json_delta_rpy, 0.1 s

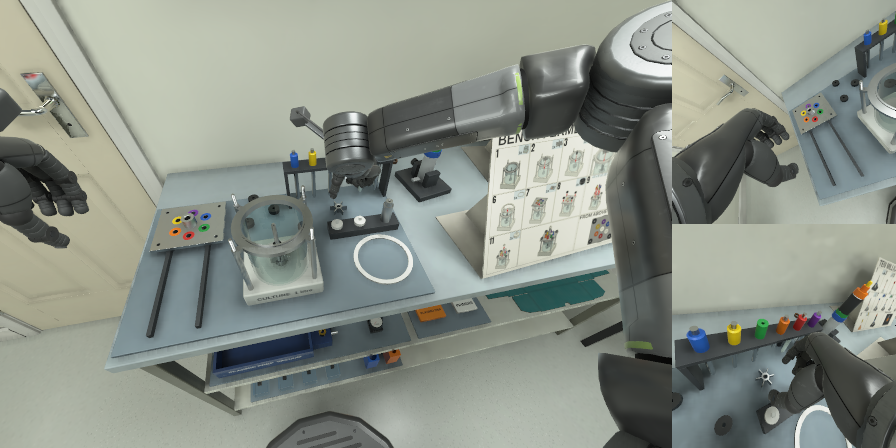R 582 -142 913, 21 19 -96, 69 -73 1, 30, tips 15 16 124, 15 78 125, 6 44 75, -10 40 66, -22 39 60. L 414 248 1057, 0 0 -100, -100 -9 0, 39, tips 15 -20 125, 21 -74 126, 4 -74 125, -12 -75 122, -27 -77 109. Base. Head -13 41. Camera 133 -17 1300, 65 -16 -74, -22 -98 3

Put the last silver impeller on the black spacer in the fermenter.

{"right": {"position": {"x": 7.1, "y": -1.1, "z": -13.8}, "rotation": {"roll": 0.5, "pitch": -0.4, "yaw": -0.5}, "grip": 0.32}}
